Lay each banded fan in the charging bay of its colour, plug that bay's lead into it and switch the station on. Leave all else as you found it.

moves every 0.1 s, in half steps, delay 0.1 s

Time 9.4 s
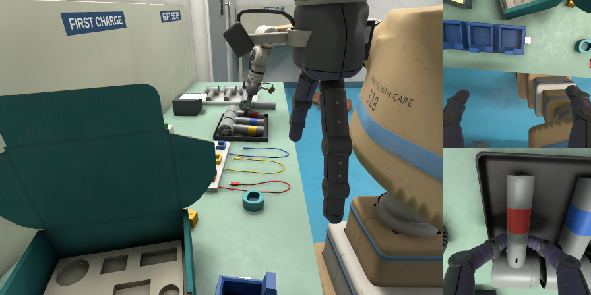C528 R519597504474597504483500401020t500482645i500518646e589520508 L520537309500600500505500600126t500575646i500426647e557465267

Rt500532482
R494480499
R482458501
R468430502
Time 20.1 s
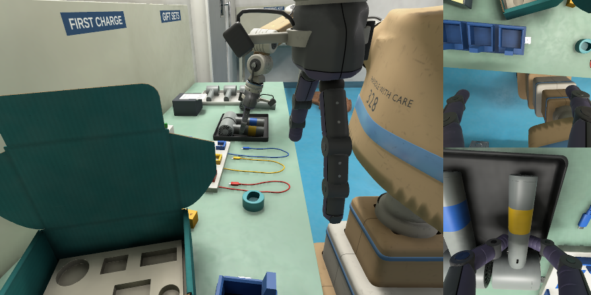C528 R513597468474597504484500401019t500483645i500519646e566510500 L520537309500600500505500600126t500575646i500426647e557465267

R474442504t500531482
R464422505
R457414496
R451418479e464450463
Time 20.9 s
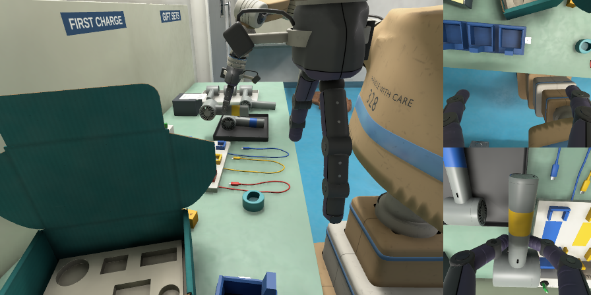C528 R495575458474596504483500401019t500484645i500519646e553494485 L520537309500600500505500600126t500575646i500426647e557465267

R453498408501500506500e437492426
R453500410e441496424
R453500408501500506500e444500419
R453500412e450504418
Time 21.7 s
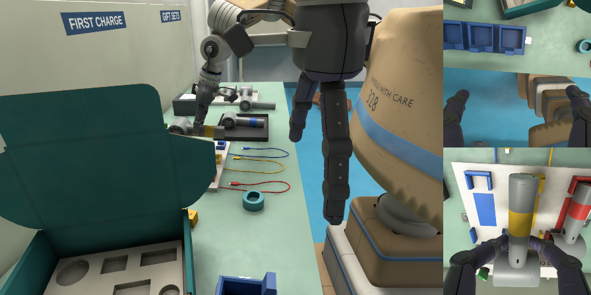C528 R476578425470595505484501401019t500484645i500519646e534495457 L520537309500600500505500600126t500575646i500426647e557465267

R493526497
R501510504
hold
hold
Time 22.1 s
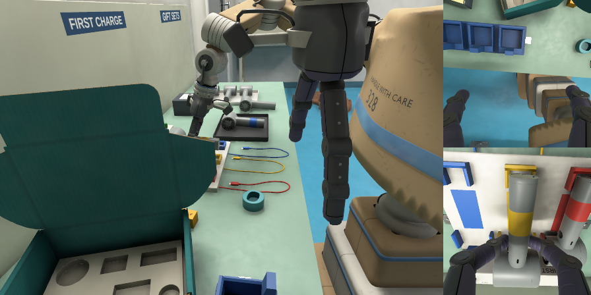C528 R473584422469595505483500401019t500484645i500519646e531500454 L520537309500600500505500600126t500575646i500426647e557465267

hold
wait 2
R504496501
hold
R502496502
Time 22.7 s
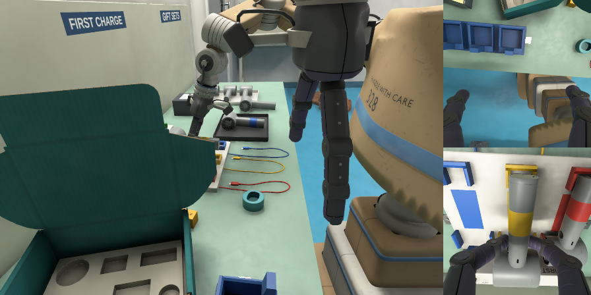C528 R473584422469595505483500401019t500484645i500519646e531500454 L520537309500600500505500600126t500575646i500426647e557465267

hold
hold
R500522500500498502500
R498544500498498502500
R498548502498498502500
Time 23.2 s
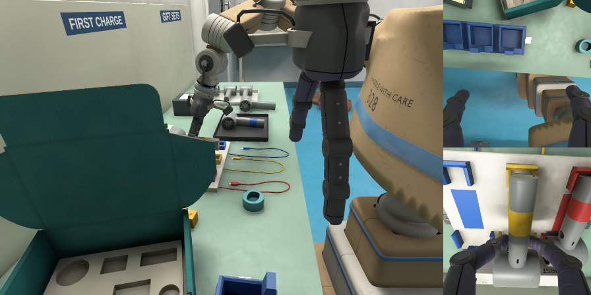C528 R473588422469595505484500401019t500484645i500519646e530503455 L520537309500600500505500600126t500575646i500426647e557465267

R498534500
R500518500
R498502500
hold
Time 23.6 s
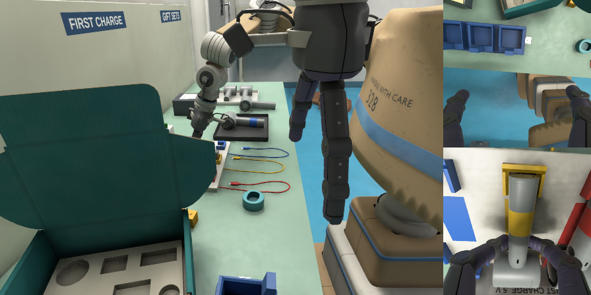C528 R472594422468595504485499401019t500484645i500519646e529506455 L520537309500600500505500600126t500575646i500426647e557465267

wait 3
Rt500516493i500473488
Rt500500499i500499500
Rt500498500i500502500
Rt500497500i500504500
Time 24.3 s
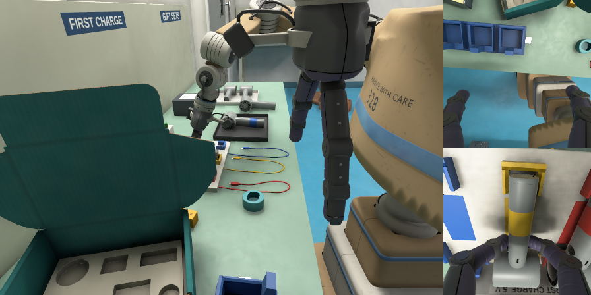C528 R472594422468595504485499401021t500482645i500520646e529506455 L520537309500600500505500600126t500575646i500426647e557465267

Rt500490500i500509500
Rt500487501i500510500
R502498500t500491500i500506500
Rt500497500
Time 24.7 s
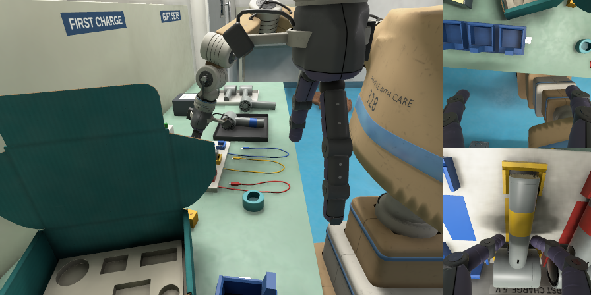C528 R472594422468595504485499401042t500471646i500529646e529506455 L520537309500600500505500600126t500575646i500426647e557465267

hold
hold
R502484500
R502460500
R512442512
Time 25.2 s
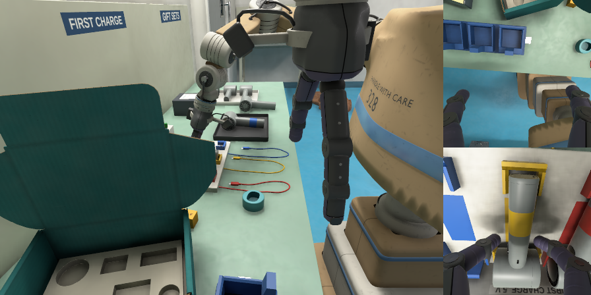C528 R471593422468595504485499401044t500470645i500530646e529506455 L520537309500600500505500600126t500575646i500426647e557465267

R527436533
R540450557500500498500
R553478577e541480573
R563498588499500496500
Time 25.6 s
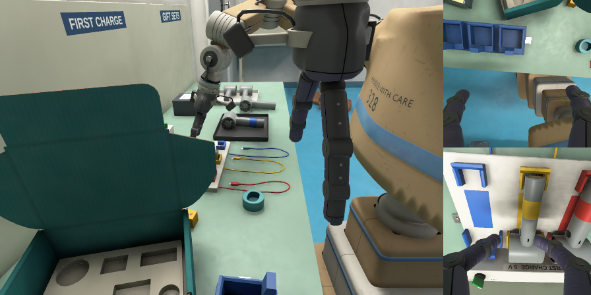C528 R477582430468595503485498401044t500470645i500530646e537498467 L520537309500600500505500600126t500575646i500426647e557465267

R567502591
R563502588501502496500
R563502588501502496500
R563502588501500496500
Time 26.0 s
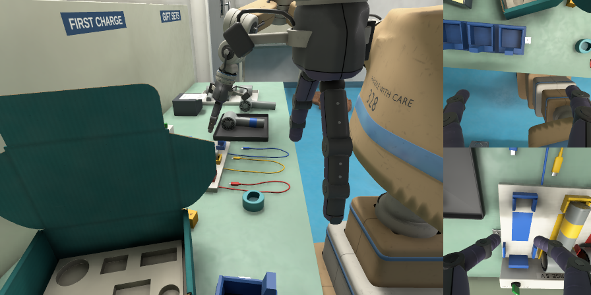C528 R491583449470595504484499401044t500470645i500530646e550500485 L520537309500600500505500600126t500575646i500426647e557465267

R565502588499500496500
R565502590e577518560
R565502588501500496500
R562502582
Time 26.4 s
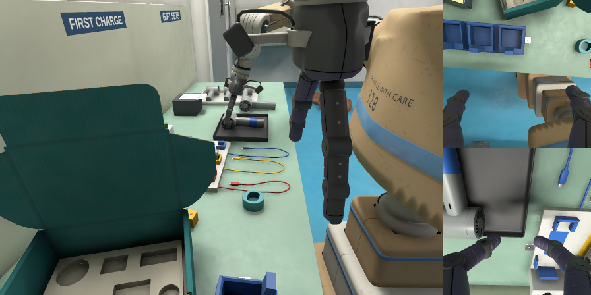C528 R504584468472596503484499401044t500470645i500530646e567504498 L520537309500600500505500600126t500575646i500426647e557465267

R560502578501502496500
R550502568
R535500550
R522498529502500498500
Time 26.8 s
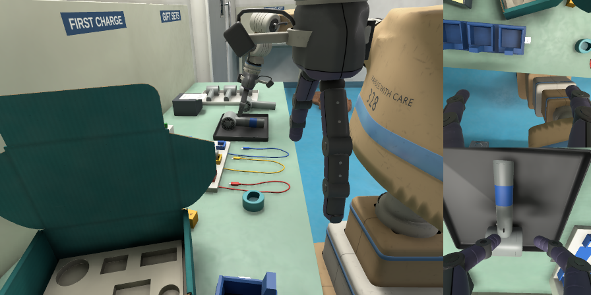C528 R515585484474596503484499401044t500470645i500530646e581512505 L520537309500600500505500600126t500575646i500426647e557465267

R512498512
R504496501
hold
hold
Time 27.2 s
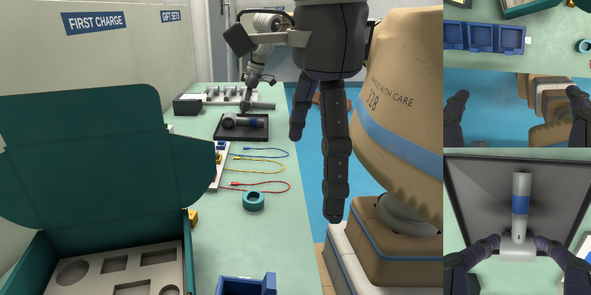C528 R517585487475597504484500401044t500470645i500530646e582512506 L520537309500600500505500600126t500575646i500426647e557465267

hold
hold
R501496496
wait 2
R502496498
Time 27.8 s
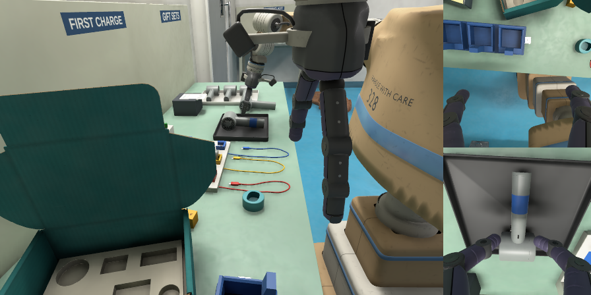C528 R517585486475597504484500401044t500470645i500530646e582512506 L520537309500600500505500600126t500575646i500426647e557465267

hold
R502498498t500504500i500496500
R500512498
R500528498i500496500
R499540496t500504500i500496500
R501544496t500503501i500496501
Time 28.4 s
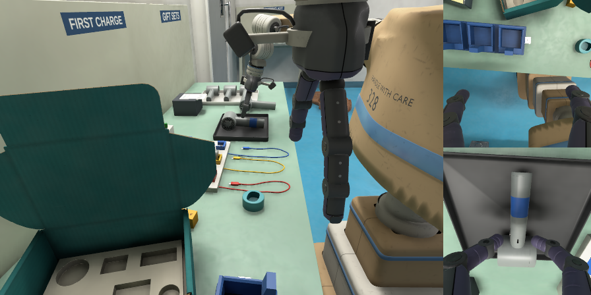C528 R516590486475597504484500401035t500474645i500526646e581514506 L520537309500600500505500600126t500575646i500426647e557465267

R502536498t500504501i500496501
R502526498t500504500i500495500
R502512498t500505500i500494500
Rt500505500i500494500
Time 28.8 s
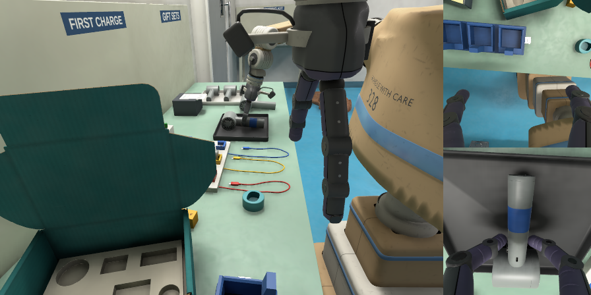C528 R516597486475597504484500401026t500479646i500521647e580515506 L520537309500600500505500600126t500575646i500426647e557465267

Rt500501500i500499500
Rt500512495i500481492
Rt500525488i500464480
Rt500533481i500454468
R500492498i500455470
R490472499t500532482i500454470
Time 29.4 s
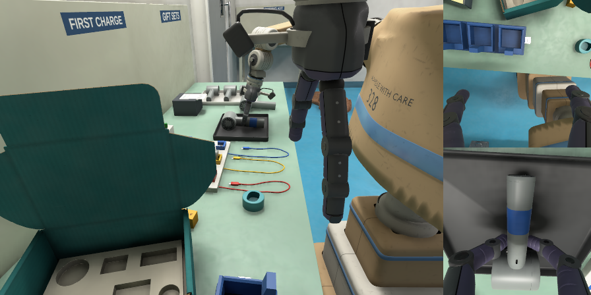C528 R516597486475597504484500401019t500482645i500518646e580516506 L520537309500600500505500600126t500575646i500426647e557465267

R478450501
R466426503
R458410500
R449414479
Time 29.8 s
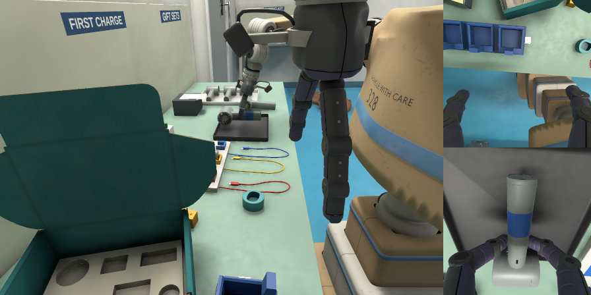C528 R512588487475597504484500401019t500483645i500518646e577512504 L520537309500600500505500600126t500575646i500426647e557465267

R441430454500500502500e440444460
R439460428501500504500
R441482411
R446498405501500504500
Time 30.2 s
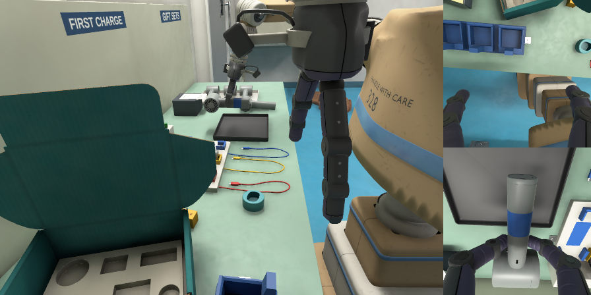C528 R500575479474596504484500401019t500483645i500518646e566502497 L520537309500600500505500600126t500575646i500426647e557466267

R446500405501500506500
R446500405501500506500
R446502405501500506500e433486429
R449514412
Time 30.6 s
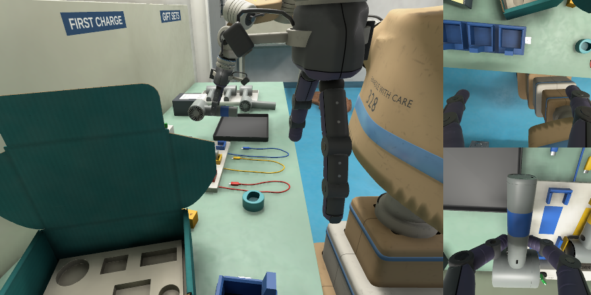C528 R488575459471596505483500401019t500483645i500518646e551498485 L520537309500600500505500600126t500575646i500426647e557465267

R456526431499500504500
R468538458
R484536486
R496520501
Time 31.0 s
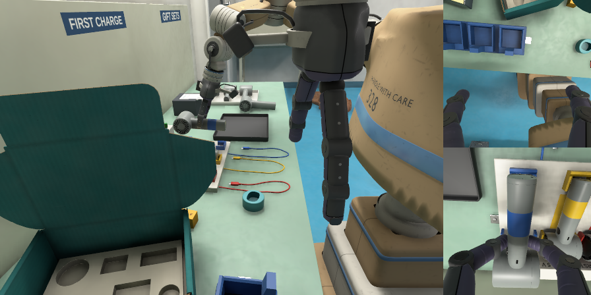C528 R477582444470595505483500401019t500483645i500518646e539501472 L520537309500600500505500600126t500575646i500426647e557465267

R502504502
hold
hold
R500510500500500502500
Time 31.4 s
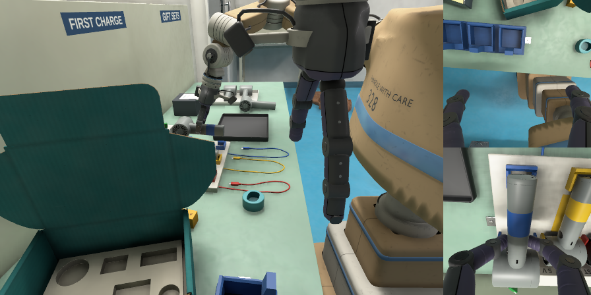C528 R477584444469595504484499401019t500483645i500518646e539501473 L520537309500600500505500600126t500575646i500426647e557465267

R498526498
R498536498500498502500
R498536500498498502500
R500528500498500502500
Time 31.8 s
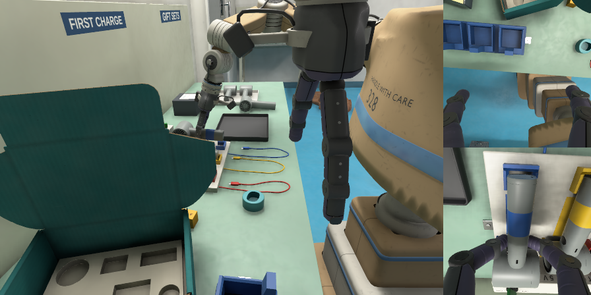C528 R476589444469595504484499401019t500483645i500518646e538505472 L520537309500600500505500600126t500575646i500426647e557465267

R502516500
R500506498
hold
R500496500
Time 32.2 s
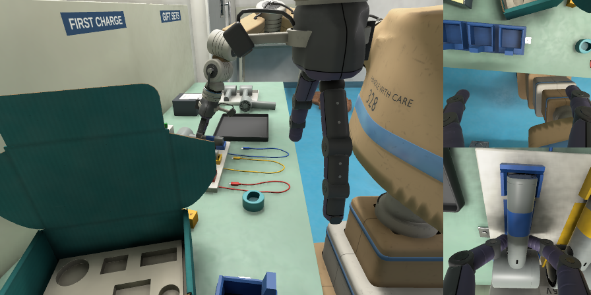C528 R476594444468595504484499401019t500483645i500518646e537508473 L520537309500600500505500600126t500575646i500426647e557465267

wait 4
R502498500
hold
hold
Rt500517493i500474488
Rt500499500i500499500
Rt500498500i500502500
Rt500496500i500503500
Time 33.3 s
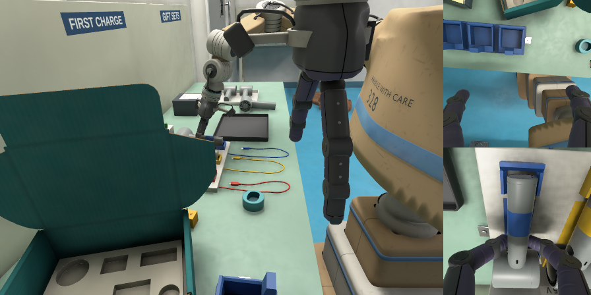C528 R475594444468595504484499401022t500481645i500520646e537508473 L520537309500600500505500600126t500575646i500426647e557465267

Rt500490500i500510500
Rt500489500i500511500
Rt500493500i500508500
Rt500498501i500503500
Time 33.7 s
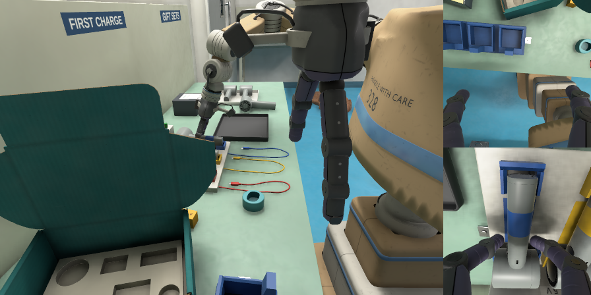C528 R475594444468595504484499401042t500471645i500529646e537508473 L520537309500600500505500600126t500575646i500426647e557465267

Rt500500501
hold
R502484500
R502462500
R516444496
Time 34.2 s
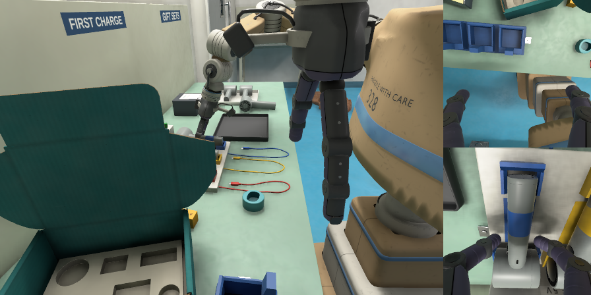C528 R475593444468595504484499401044t500470646i500531646e538506473 L520537309500600500505500600126t500575646i500426647e557465267

R538440486498500500500e520464511
R563456475494500499500e525470521
R584486468492500497500e526486529
R594508465489500495500
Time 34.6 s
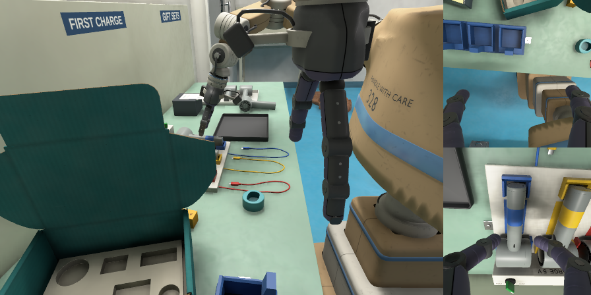C528 R482583441467595502484497401044t500470646i500531646e542501476 L520537309500600500505500600126t500575646i500426647e557465267

R600516462489500495500
R600514462490500497500
R592514465492500497500
R578512469492500497500
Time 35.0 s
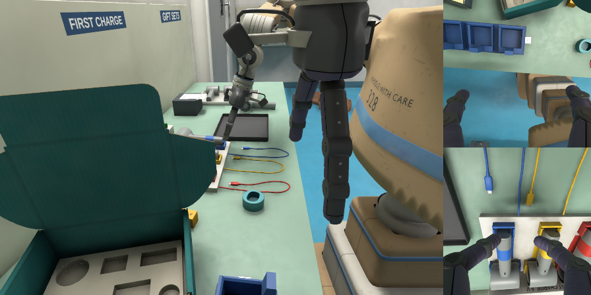C528 R504586433469595495484489402044t500470646i500531646e546502483 L520537309500600500505500600126t500575646i500426647e557465267

R557508478494500497500
R535504487
R517500494
hold
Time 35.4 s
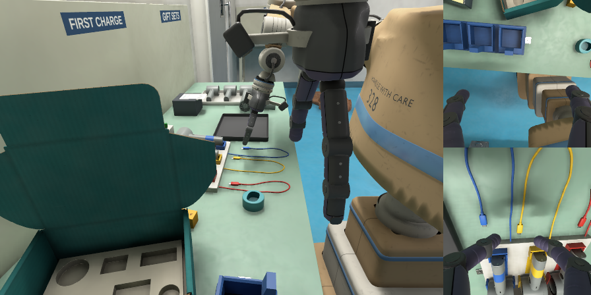C528 R514588429470595491484486402044t500470646i500531646e547502483 L520537309500600500505500600126t500575646i500426647e557465267

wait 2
Rt500497501i500502501
Rt500487503i500512503
Rt500474503i500528503
Rt500463500i500537500
